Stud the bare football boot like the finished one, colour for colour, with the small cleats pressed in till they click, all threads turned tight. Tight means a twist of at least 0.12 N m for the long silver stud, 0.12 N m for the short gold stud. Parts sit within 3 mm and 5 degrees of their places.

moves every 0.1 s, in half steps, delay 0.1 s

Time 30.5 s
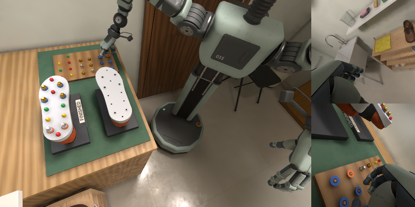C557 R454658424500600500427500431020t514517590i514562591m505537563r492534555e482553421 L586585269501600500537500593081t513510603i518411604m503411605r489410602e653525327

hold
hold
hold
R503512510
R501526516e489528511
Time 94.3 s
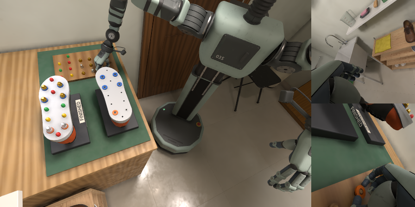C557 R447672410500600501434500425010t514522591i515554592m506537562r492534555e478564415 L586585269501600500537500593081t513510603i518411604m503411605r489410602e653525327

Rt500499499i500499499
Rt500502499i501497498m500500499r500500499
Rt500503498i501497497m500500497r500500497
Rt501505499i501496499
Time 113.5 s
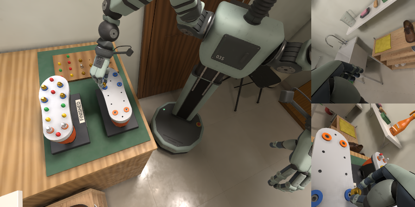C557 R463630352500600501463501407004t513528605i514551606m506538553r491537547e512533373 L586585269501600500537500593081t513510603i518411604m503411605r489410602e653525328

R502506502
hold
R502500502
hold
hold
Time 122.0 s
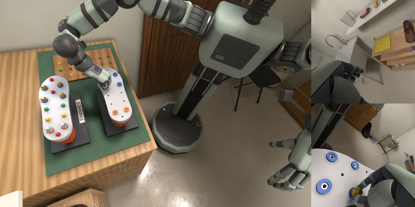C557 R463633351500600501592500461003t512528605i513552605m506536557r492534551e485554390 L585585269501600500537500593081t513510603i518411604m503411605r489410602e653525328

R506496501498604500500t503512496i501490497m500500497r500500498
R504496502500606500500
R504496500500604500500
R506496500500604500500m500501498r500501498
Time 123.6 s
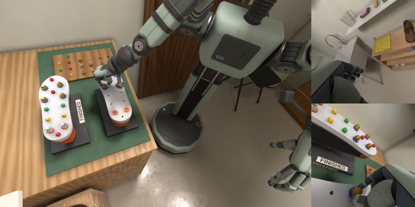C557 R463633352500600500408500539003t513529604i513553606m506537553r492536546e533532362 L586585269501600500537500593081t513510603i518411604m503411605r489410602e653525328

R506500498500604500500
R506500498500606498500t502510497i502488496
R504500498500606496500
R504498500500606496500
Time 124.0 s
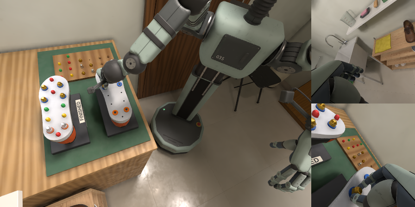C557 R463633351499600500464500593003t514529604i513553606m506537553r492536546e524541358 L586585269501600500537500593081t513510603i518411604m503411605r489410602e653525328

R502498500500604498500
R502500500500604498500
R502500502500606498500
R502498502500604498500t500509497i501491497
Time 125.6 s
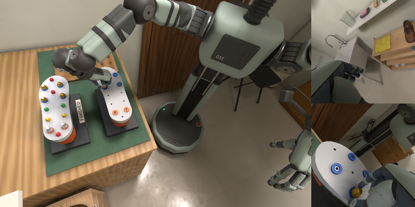C557 R463633352500600500579500561014t513520604i513559605m506536561r492534554e497556368 L585585269501600500537500593081t513510603i518411604m503411605r489410602e653525328

R506498500500400502500m500500502r500500502
R506496501500396502500m500500501
R504496504500398502500
R502498504500398502500
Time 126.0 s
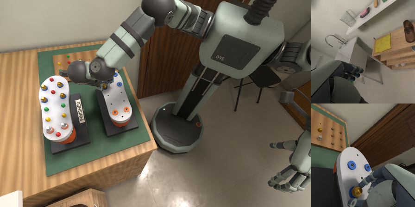C557 R463633351500600500512500599014t513520604i513559605m506536562r492534555e511548359 L586585269501600500537500593081t513510603i518411604m503411605r489410602e653525328

R500498504500398502500e577460484
R500498504500398502500
R502498502500398502500
R502498502500398502500
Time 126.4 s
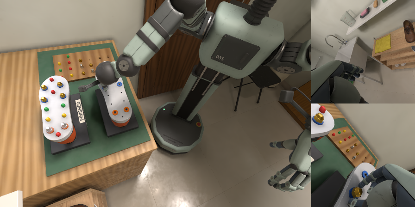C557 R463633352500600501438499579014t513520604i513559605m506536562r492534555e527539358 L586585269501600500537500593081t513510603i518411604m503411605r489410602e653525328

R502498502500396500500
R500498502500396500500
R498500502500396500500
R498500502498396500500
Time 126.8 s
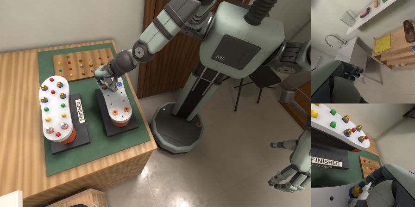C557 R464633352500600501402500521014t513520604i513559605m506536562r492534555e533531363 L586585269501600500537500593081t513510603i518411604m503411605r489410602e653525328

R500500502498398500500
R500500502500400500500e442478555
R498500502500402500500e443496537
R498498500498402500500e431506540
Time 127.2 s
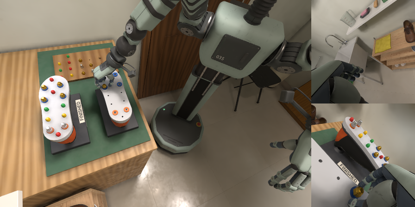C557 R464633352500600501415501448015t513520604i513559605m506536562r492534555e522527374 L586585269501600500537500593081t513510603i518411604m503411605r489410602e653525328

R500496500498398502500
R500498502498396502500
R500498502500394500500
R502498502500394500500
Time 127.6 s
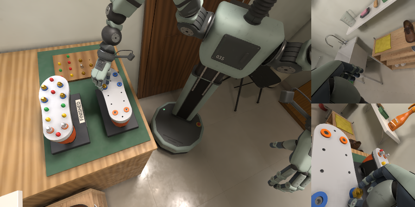C557 R463633352500600501486501401014t513520604i513559605m506536562r492534555e505530387 L586585269501600500537500593081t513510603i518411604m503411605r489410602e653525327

R504500500500396500500
R502498500500396502500
R502498500500396502500
R504498502500398500500
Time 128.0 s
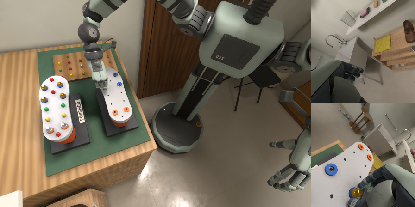C557 R463633351499600501553501415014t513520604i513559605m506536562r492534555e493542389 L586585269501600500537500593081t513510603i518411604m503411605r489410602e653525327

R504498502500398500500
R504500502500398500500e457574510
R502498502502398500500
R502496504502398502500i500499500
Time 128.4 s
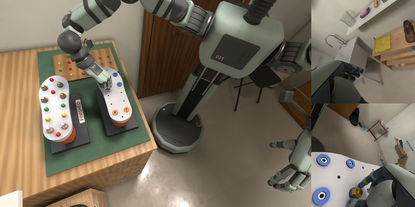C557 R464633351500600500598500478014t513520604i513559605m506536562r492534555e483558391 L585585269501600500537500593081t513510603i518411604m503411605r489410602e653525328

R502498504500398502500t499504500i500495500
R506498501500400502500t499505500e508524457
R506496501502428500500i500494500
R506496500502470500500t500504500i500494500
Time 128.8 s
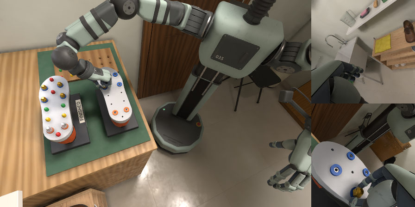C557 R463633351500600500589500546008t512524604i513555606m506536562r492534555e483564384 L586585269501600500537500593081t513510603i518411604m503411605r489410602e653525328

R504498504t500504500i500494500
Rt500504500i500499499
Rt500501500i500496499
Rt501505499i501492498r500500499
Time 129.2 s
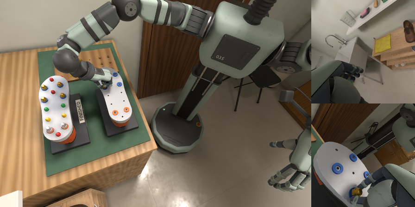C557 R463633351500600500588500548005t512527605i513553606m506536562r492534555e484564383 L586585269501600500537500593081t513510603i518411604m503411605r489410602e653525328

R504498502500532500500t502508497i502487496m500500498r500500497
R504498502500574500500t502511496i503485495m500500497
R504498502498598500500e497466538
R504498504498604500500i502487496m500500497r500500498
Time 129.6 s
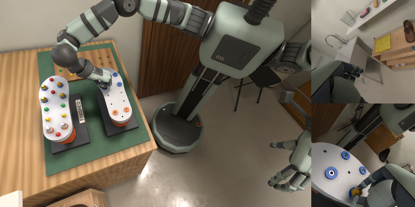C557 R464633351500600501600500503004t512527604i514551606m506536560r492534553e483560389 L586585269501600500537500593081t513510603i518411604m503411605r489410602e653525328

R504496504500602500500m500500497r500500498
R504496502500602500500t503511497r500500498
R504496502500604500500
R504496502500604500500i502489496m500500497r500500498e538432517
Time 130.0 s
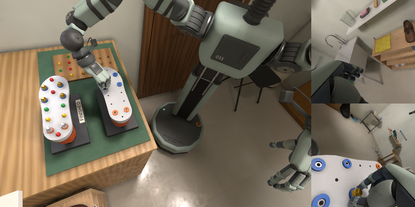C557 R463633351500600501572501431004t511526604i513550606m506536557r492534551e489545392 L586585269501600500537500593081t513510603i518411604m503411605r489410602e653525328

R504496502500602500500e543438508
R504496502500602500500
R506496501500604500500t504512496m500501498r500501498
R506496500500604500500
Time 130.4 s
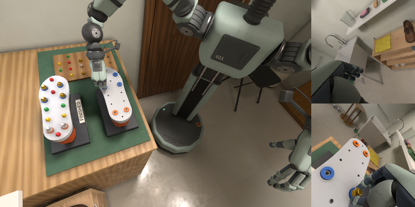C557 R463633352500600501491501400004t511527604i514551606m506537554r492535548e499532394 L585585269501600500537500593081t513510603i518411604m503411605r489410602e653525328

R508496499500602500500
R508496499500602500500
R510498497500600500500t505511497i501487496r500501499
R510498495502596500500e582492419
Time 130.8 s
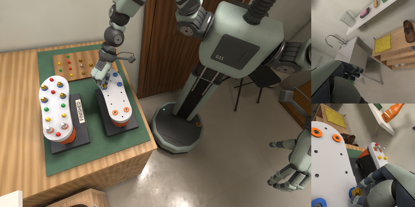C557 R463633352500600500424500435004t512528604i514551606m506538553r492535547e514525384 L585585269501600500537500593081t513510603i518411604m503411605r489410602e653525328

R510498495502594500500e576502423
R510498495500594500500e572516426
R510498495500596500500e564526426
R510500495500600500500e549534436
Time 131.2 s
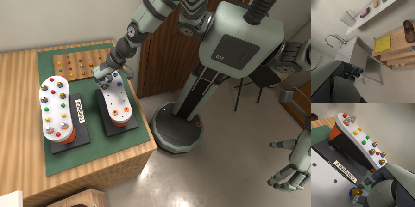C557 R463633352500600500400500501004t513528604i513552606m506537553r492536547e529528369 L585585269501600500537500593081t513510603i518411604m503411605r489410602e653525328

R510500495500604500500e526538448
R510498495500604500500
R508500495500604500500
R506500496500606498500t502509497i502486495
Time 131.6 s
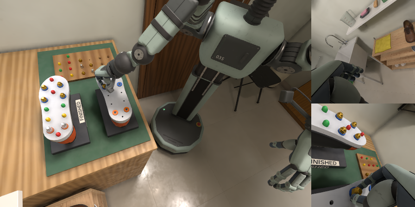C557 R463633352499600500424499565004t514528604i513552606m506537553r492536547e530535360 L586585269501600500537500593081t513510603i518411604m503411605r489410602e653525328

R506498496500604498500
R506498498500604498500
R504500498500604496500
R504500498498606496500
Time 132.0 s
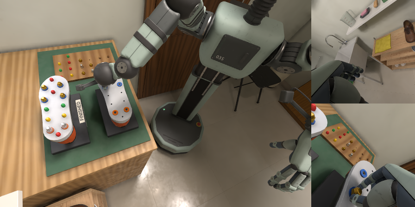C557 R463633352499600501503499600004t514527604i513551606m506537553r492536547e518545358 L586585269501600500537500593081t513510603i518411604m503411605r489410602e653525328

R504498500498604498500
R502498500500604498500
R502500500500604498500t500506498i501492498
R502498500498604498500t500501500i500499500
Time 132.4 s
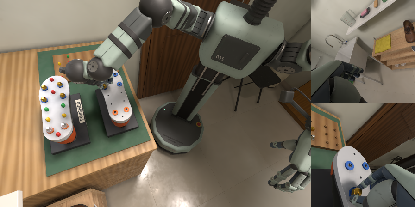C557 R463633352499600501573500568005t514527604i513551606m506537553r492536547e502554363 L586585269501600500537500593081t513510603i518411604m503411605r489410602e653525328

R502498500498588498500t501500500i500501500
R502498502498548498500t501499500
Ri500500499
Rt501499500i500501500
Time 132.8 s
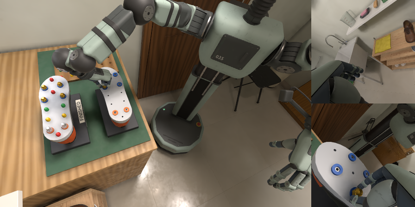C557 R463633352499600501591500542007t514526604i513554606m506537553r492536547e495557369 L585585269501600500537500593081t513510603i518411604m503411605r489410602e653525328

Rt501496500i500504500
Rt500494500i500507499m500499504r500499503
Rt499495500i500505499r500499504
R502500504i500502499m500500505r500499504
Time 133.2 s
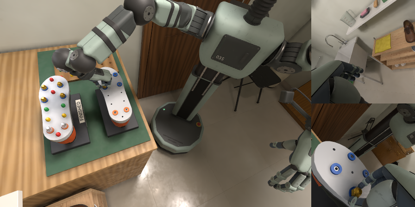C557 R463633352499600501590500543014t514521604i513559605m506537556r492535549e495557369 L586585269501600500537500593081t513510603i518411604m503411605r489410602e653525328

Rt499500500m500500505r500499505
Rt499500500i500499500m499500505r500499505
hold
hold
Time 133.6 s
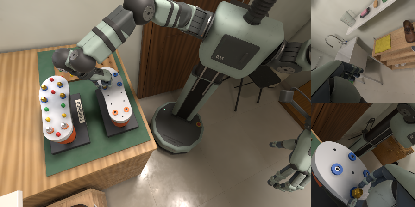C557 R463634352499600501590500543015t513520604i513559605m505536561r492534555e495557369 L586585269501600500537500593081t513510603i518411604m503411605r489410602e653525328

R504498502500456500500m500500501
R504498502500410500500
R506496500500396502500
R508496499500396502500
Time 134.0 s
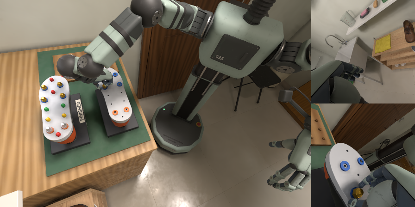C557 R463633351500600501547500588015t513520604i513559605m505536562r492534555e504553362 L586585269501600500537500593081t513510603i518411604m503411605r489410602e653525328

R504498502500396502500
R502498504500396502500
R502498504500396500500e573454488
R500498504500396500500
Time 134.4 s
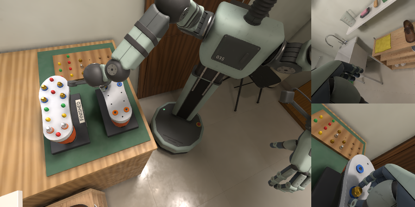C557 R463633352500600501469499595015t513520604i513559605m505536562r492534555e520543358 L586585269501600500537500593081t513510603i518411604m503411605r489410602e653525328

R502498502500396502500
R502498502500396502500
R500498502500396500500
R498500502498394500500
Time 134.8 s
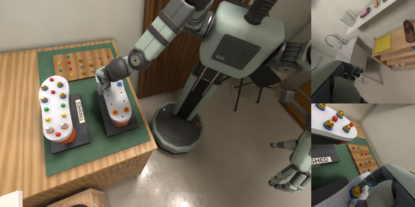C557 R464633352500600501415499553015t513520604i513559605m505536562r492534555e531534361 L586585269501600500537500593081t513510603i518411604m503411605r489410602e653525327

R500500502498394500500
R500498502498396500500
R498498502500396500500e453474556
R498500502500394502500e448490545
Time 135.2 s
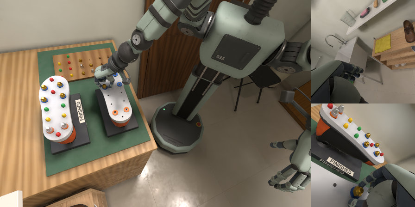C557 R464633352501600501403501476015t513520604i513559605m505536562r492534555e527527371 L586585269501600500537500593081t513510603i518411604m503411605r489410602e653525327

R498500502498396500500e446508527
R500498502498398500500e427514538
R500498500500396502500
R500498502500394502500
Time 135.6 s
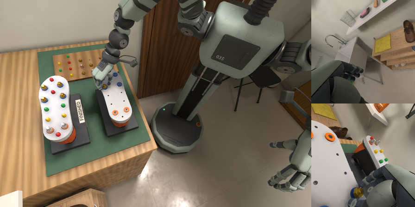C557 R463633352500600501448501415015t513520604i513559605m505536562r492534555e512528381 L586585269501600500537500593081t513510603i518411604m503411605r489410602e653525327

R500498504500392500500
R500498502498392500500e427544540
R502500500498394500500
R502498500500394500500
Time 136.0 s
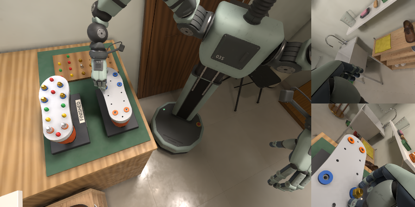C557 R463633352500600500526500403015t513520604i513559605m505536562r492534555e496537389 L586585269501600500537500593081t513510603i518411604m503411605r489410602e653525327

R504498500502394502500
R504498502500396502500
R504498502500398500500e454574508
R502500504502396500500e459574511
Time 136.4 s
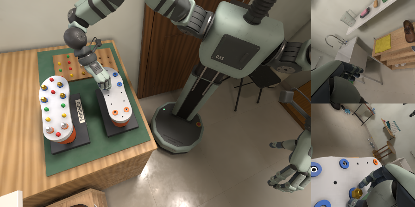C557 R464634351500600500588500452015t513520604i513559605m505536562r492534555e486552390 L586585269501600500537500593081t513510603i518411604m503411605r489410602e653525327

R502498504502396502500
R502496504500398502500t500501500
R504496502500396500500t500505500i500496500
R506498500502400500500e518514448
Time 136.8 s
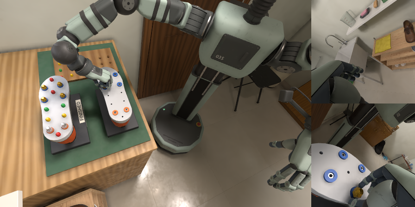C557 R463634351500600500592500539011t513522604i513557605m505536562r492534555e482564387 L585585269501600500537500593081t513510603i518411604m503411605r489410602e653525327

R508498499502436502500i500496500
R506496501502478502500t499504500i500496500
Rt499504500i500496500
Ri500496500
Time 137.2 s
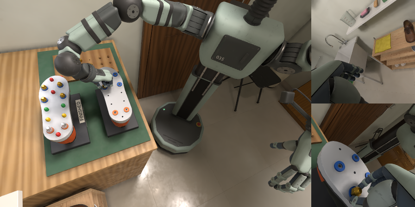C557 R464634351499600501583500556006t512526604i513554605m505536562r492534555e485564381 L586585269501600500537500593081t513510603i518411604m503411605r489410602e653525328

Rt501500500i500499500
R504498502500504500500t501504499i500496499
R506498501500540500500t502508497i501492497m500500498r500500498
R506498503498582500500t502511496i502489496m500500497
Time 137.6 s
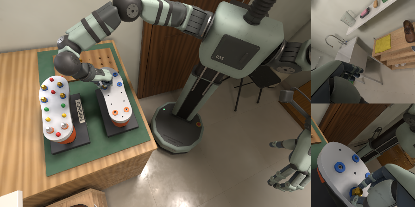C557 R464634351500600501589500545004t513527604i513552605m505536562r492534555e484563383 L586585269501600500537500593081t513510603i518411604m503411605r489410602e653525328

R504498504498600500500r500500497
R504498504500604500500t501512496m500500497
R504496504500604500500t502511497r500500498
R506496501498606500500m500500497r500500498
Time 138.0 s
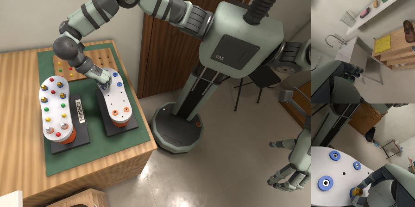C557 R463634351500600501591501459004t511527604i513551605m505536558r492534552e485554391 L585585269501600500537500593081t513510603i518411604m503411605r489410602e653525328

R506496501498606500500r500500498
R506496501500604500500
R506496501500604500500t504512497i501492498m500500498r500500498
R506496501500604500500
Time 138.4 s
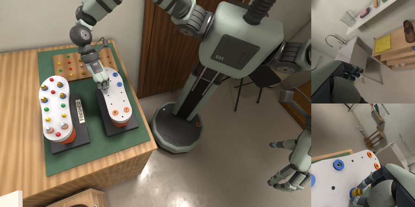C557 R463633352500600501534501406004t511527604i513552605m505537556r492534549e493539394 L585585269501600500537500593081t513510603i518411604m503411605r489410602e653525328

R506496501500604500500
R506496500500606500500i501491497m500501498r500501498
R508496497500606500500
R508496497500604500500
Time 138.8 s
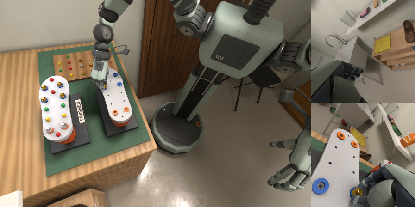C557 R463633352500600501464501407004t511528604i513552605m505537554r492535548e505528392 L586585269501600500537500593081t513510603i518411604m503411605r489410602e653525328

R508498497500600500500
R510498497500598502500t504511497m500500499r500501500
R510498495502596502500
R510498495500596500500
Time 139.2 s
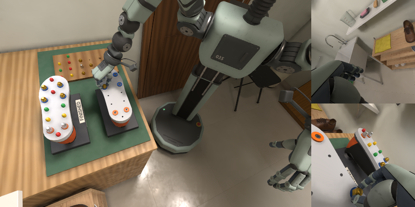C557 R463633352500600501407500464004t511529604i513553605m505538553r492536547e522526376 L586585269501600500537500593081t513510603i518411604m503411605r489410602e653525328

R510500495500598500500
R508500495500602500500
R508500497500606500500t505508497
R506500498502606500500
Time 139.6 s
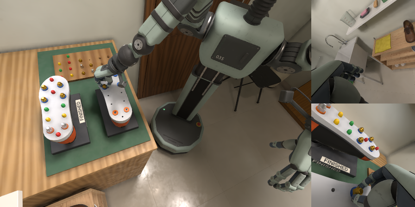C557 R464633352500600500405500531003t512530604i513554605m505537552r492536547e533532363 L586585269501600500537500593081t513510603i518411604m503411605r489410602e653525328

R506500498502606500500
R506498498500606500500t502508497i502487496
R506498498500606498500
R504498500500606498500
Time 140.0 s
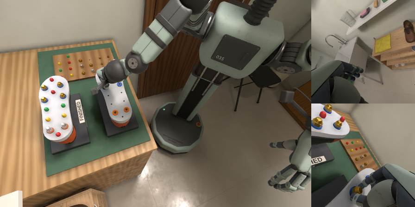C557 R464633351499600500457499590003t514529604i513553605m505537552r492536547e525540358 L586585269501600500537500593081t513510603i518411604m503411605r489410602e653525328

R504498500500606498500
R502498500500604498500
R502498502500604498500t500509497i502489496
R502498502498606498500
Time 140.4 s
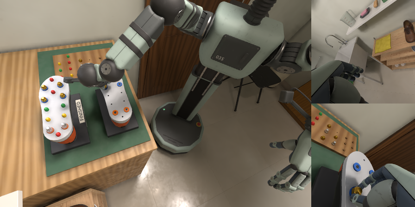C557 R463634351499600501535499594004t514528604i513552605m505537552r492536547e509550360 L586585269501600500537500593081t513510603i518411604m503411605r489410602e653525328

R502500502498604498500t500505499i501495499
R502498504500604498500t501500500i500501500e432532548
R502498504500580500500t501500500
R502498502500538500500t501500500i500501500
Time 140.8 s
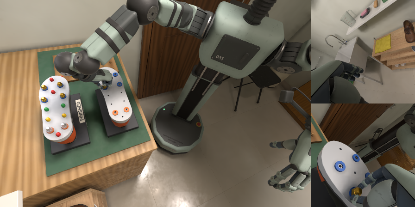C557 R463634352500600500589500546006t514527604i513553605m505537552r492536547e495556370 L585585269501600500537500593081t513510603i518411604m503411605r489410602e653525328

R504498502t501500500i500501500
Rt501499500i500501500
Rt501496499i500505500
Rt501496499i500504500
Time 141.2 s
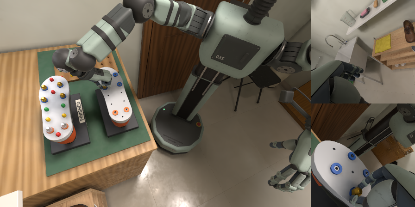C557 R463634351500600500591500542010t515524604i513557605m505537552r492536547e494556371 L586585269501600500537500593081t513510603i518411604m503411605r489410602e653525328

Ri499502500
Rt499497500m500499504r500499504
R502498502500472500500t498498501i499500500m500500505r500498505
R504498502500430502500m500500505r500498506
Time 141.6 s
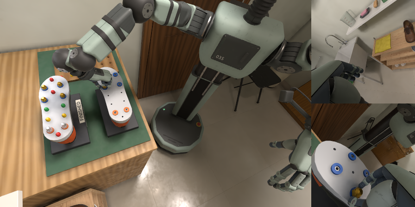C557 R463634352500600500587500550013t514521604i512558605m505537555r492535550e496556369 L585585269501600500537500593081t513510603i518411604m503411605r489410602e653525328

R506498500500404502500i500501500m500500503r500499505
R506496500500398502500
R504496502500396502500m500500502
R502498504500396502500
